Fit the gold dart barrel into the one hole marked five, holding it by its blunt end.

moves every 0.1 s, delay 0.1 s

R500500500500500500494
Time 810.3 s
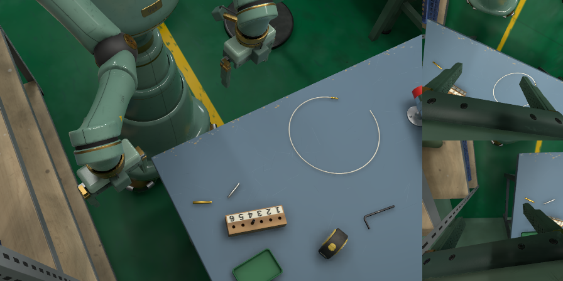C565 R456713323500600501578500563110e451686389 L523712396500600500578500563110e562655457

R500502498497495501500e496504501
R502505495494487504493
R504510493489478506500e475521504 L499499501
R508516492485470508494e466527508
R510519492482468510500e467526514
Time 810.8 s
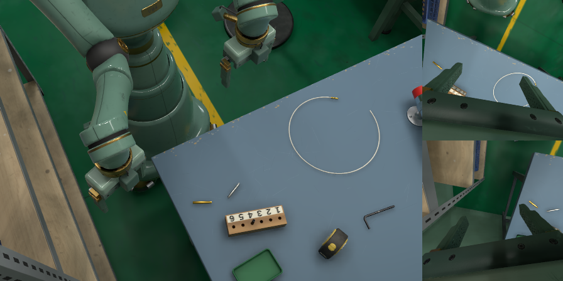C565 R457717321494599488560513579091e446691390 L523712396500600501578500563110e561655457

R511519492480469511493
R511517492478472510500
R511516493476473509494
R511513495475475509500e463518522
R512513497475476509493e458516518
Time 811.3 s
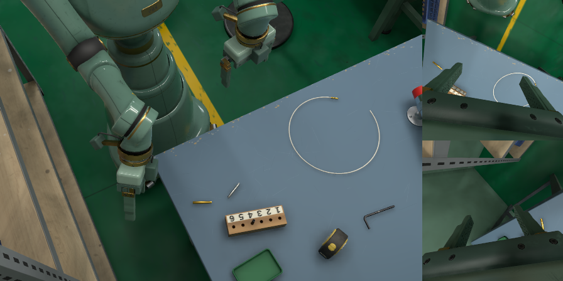C565 R463727317492584447506553584078e430703401 L523712397500600501578500563110e562655457

R511512498475477509500e460512517
R511510500474477509494e461509515 L500500500
R512509502474477510500e461507511
R512508504474477511493e463504506
R512507505475476511500
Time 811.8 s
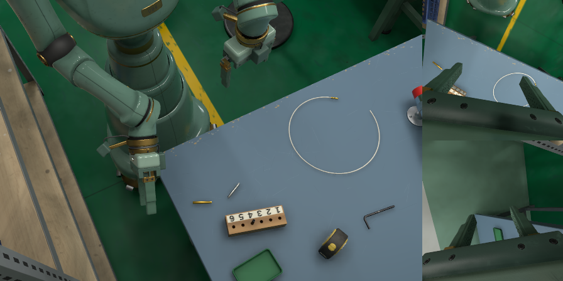C565 R469733316509552415464581545058e410709408 L523712397500600501578500563110e562655457

R513506506475475513494
R513506507476474515500
R514507508477474516493
R514506508477474517500
R514506507478474519500
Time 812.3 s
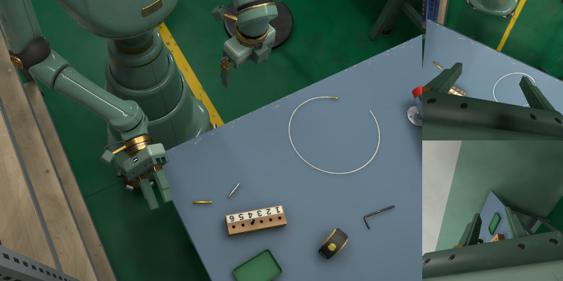C565 R476736320542519411435575485045e394708406 L523712397500600501578500563110e562655457

R514505507478474520500
R515505508479474520500
R515506508480473521500
R515506506482473523500
R514507504485474523500
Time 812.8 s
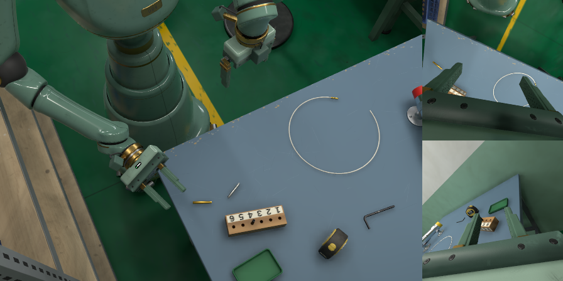C565 R484740324576511436436532430045e385703390 L523712397500600501578500563110e562655457

R514507504488474524500
R514506505491474524500
R514505507494474524500
R512506507498475524500
R510507507501477525500
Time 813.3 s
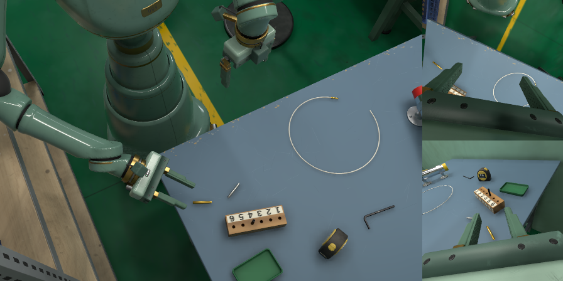C565 R492745328587539472470497405045e383693371 L523712396500600501578500563110e562655457

R507508505503481524500
R506511504504484521500
R505512504504488515500
R505512505504491509500
R503509504503495505500
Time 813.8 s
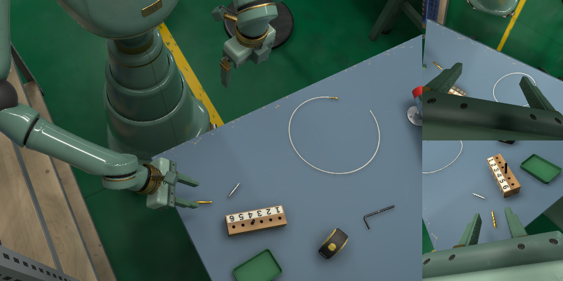C565 R495751330573569499501498400045e394683358 L523712396500600501578500563110e561655457

hold
hold
hold
hold
R501511501
R501522501501500500484
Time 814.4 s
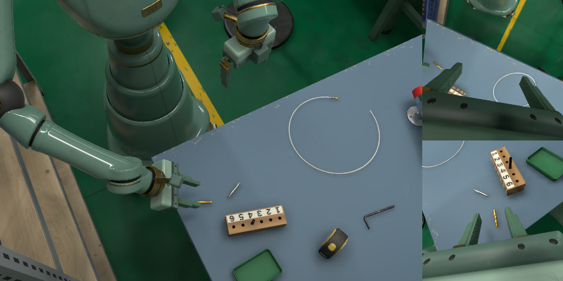C565 R496753331571571502504500400045e397683357 L523712396500600501578500563110e561655457

R501527501
R501525501500500499488
R500521501
R499517500
R500511500
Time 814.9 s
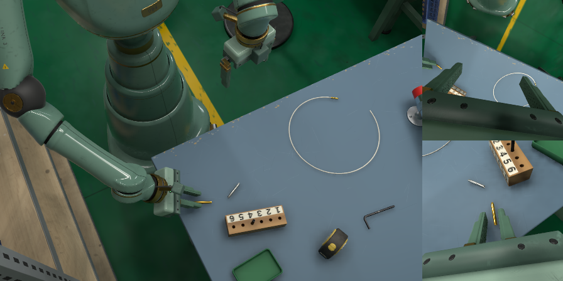C565 R496766331571570503504501400022e405689363 L523712396500600501578500563110e562655457

R500506501
R499503500
hold
hold
R500500500500501501478
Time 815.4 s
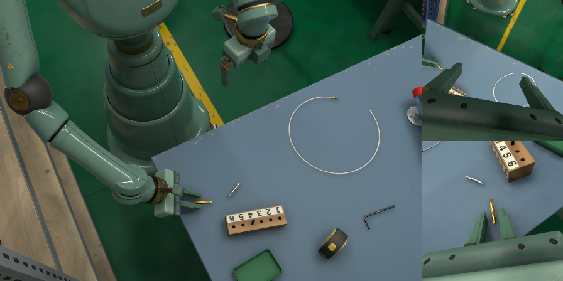C565 R496769331571570503504500400022e408691365 L523712397500600501578500563110e561655457

hold
R500500501500500500500
hold
R500499500
R500495500
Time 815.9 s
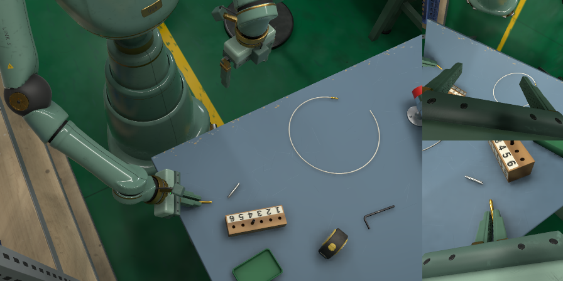C565 R496769331571571503503500400005e407691365 L523712396500600501578500563110e562655457

R500489500
R499482500
R500478500
R500485500
R500494501
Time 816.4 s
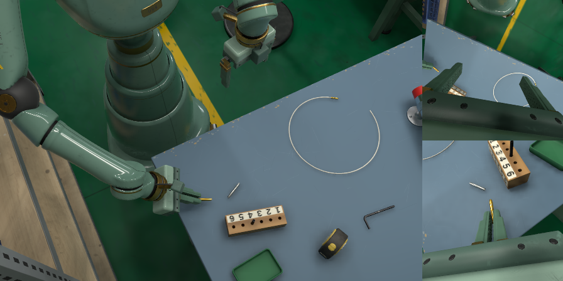C565 R496761331571571502503500400005e402688362 L523712396500600501578500563110e562655457

R500499501
hold
R500499500499499500500
R505498498493493503500
R510496496485487506500
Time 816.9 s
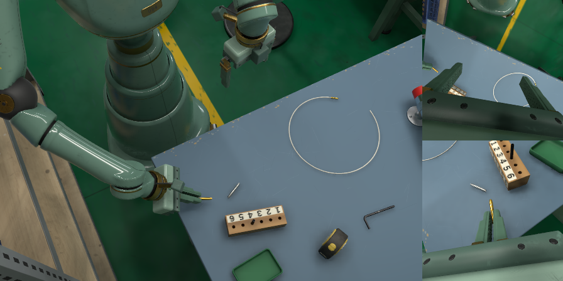C565 R496761331570571503505499400005e402687361 L523712396500600501578500563110e561655457

R516494493478481508500
R518492492473476510500
R518491491471474511500
R517490491471474510500
R517489491471474510500
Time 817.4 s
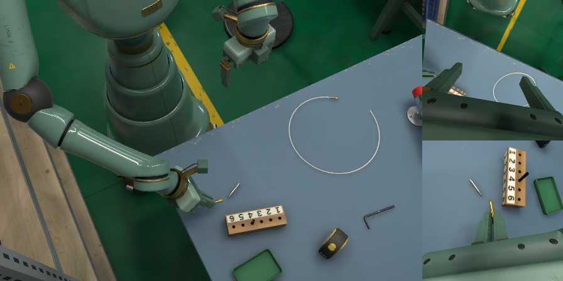C565 R505757327558581494547461421006e412682357 L523712396500600501578500563110e561655457

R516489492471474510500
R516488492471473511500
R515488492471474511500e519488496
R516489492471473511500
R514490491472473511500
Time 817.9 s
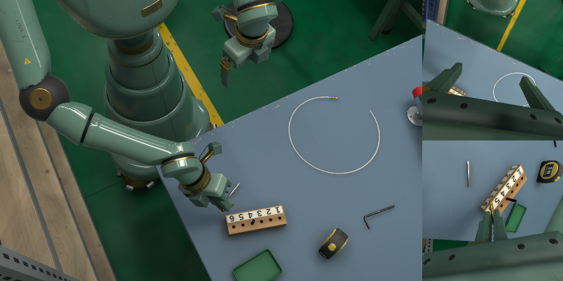C565 R514751322549583476582446482006e422677355 L523712396500600501578500563110e561655457

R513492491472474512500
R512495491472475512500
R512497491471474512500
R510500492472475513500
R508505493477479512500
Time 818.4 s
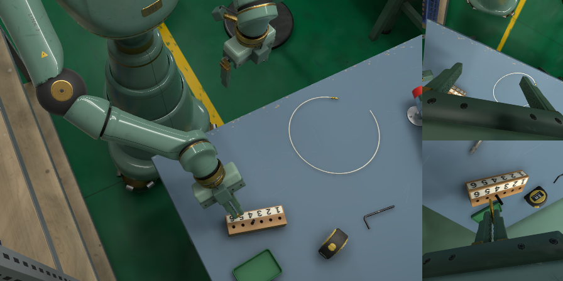C565 R521749317548576457584474548006e431673357 L523712396500600501578500563110e561655457

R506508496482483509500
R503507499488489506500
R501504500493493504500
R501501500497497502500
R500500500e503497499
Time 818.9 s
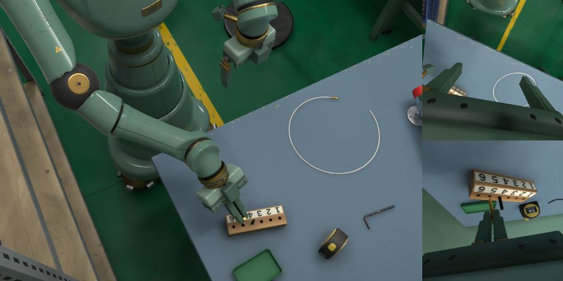C565 R523752316550571450571500571006e437674360 L523712396500600501578500563110e561655457

hold
hold
hold
R500501499497500497500
R501503498495500495500
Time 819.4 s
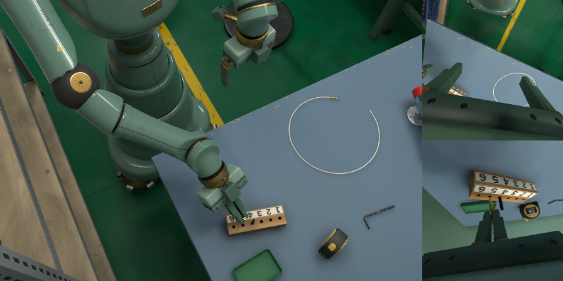C565 R524752315550570449571501571006e438673360 L523712396500600501578500563110e562655457

R501504499494500495500
R500504500496500497500
R500505500
R500505500500500499500
R499505500
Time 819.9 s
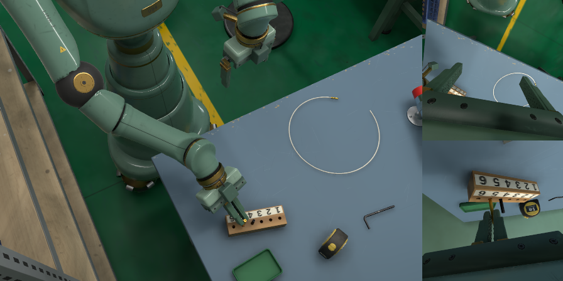C565 R524754315554564445571501571006e438677364 L523712396500600501578500563110e562655457

R499505501
R500505501
R500505500
R500505500
R500504501
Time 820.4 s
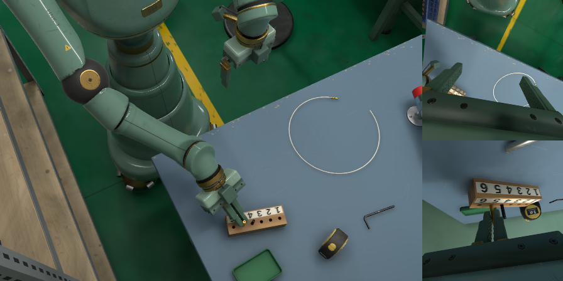C565 R524757315554564445571501571006e440679366 L523712396500600501578500563110e562655457

R499503500
R499503500
R500502501
R500502501
hold
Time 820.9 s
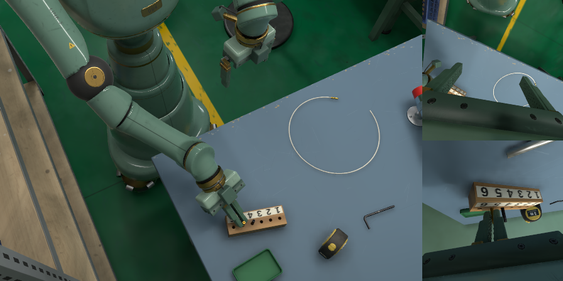C565 R524759315554564445571501571006e442680369 L523712397500600501578500563110e562655457

R500500500500500500500
hold
hold
hold
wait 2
R499500501500500500510
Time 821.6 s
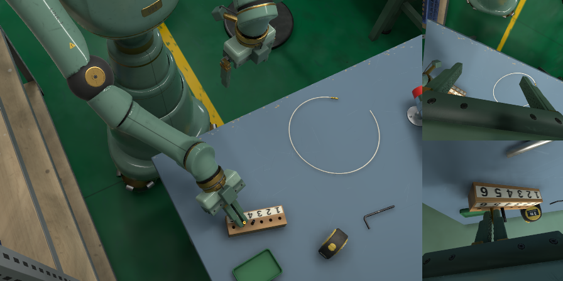C565 R524759315554564445571501571006e442680369 L523712397500600501578500563110e562655457

hold
hold
R500499500
R500498501
R497493503
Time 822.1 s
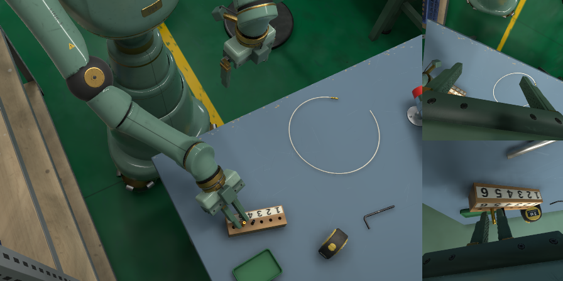C565 R524759315554564445571501571016e441680369 L523712396500600501578500563110e562655457

R494485506
R490472509
R488461512501500500524
R490462510e472485476
R494471507e483487484
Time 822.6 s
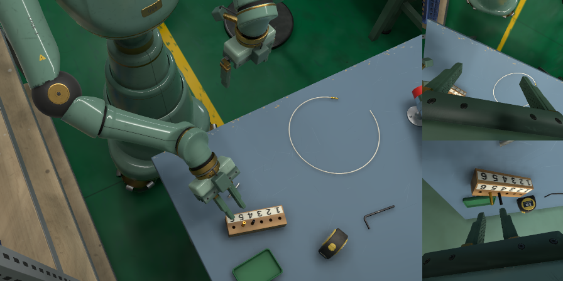C565 R519746319554564445571500570039e428677358 L523712396500600501578500563110e562655457

R497485504
hold
hold
hold
hold
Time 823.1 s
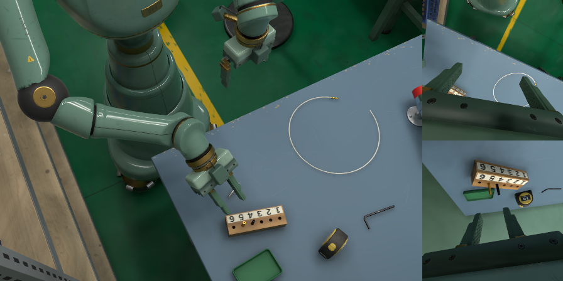C565 R518740321554564445571500570040e423674353 L523712396500600501578500563110e562655457

hold
hold
hold
hold
hold
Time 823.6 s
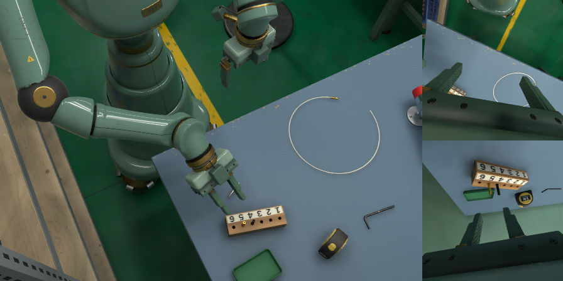C565 R518740321554564445571500570040e423674353 L523712396500600501578500563110e562655457

done
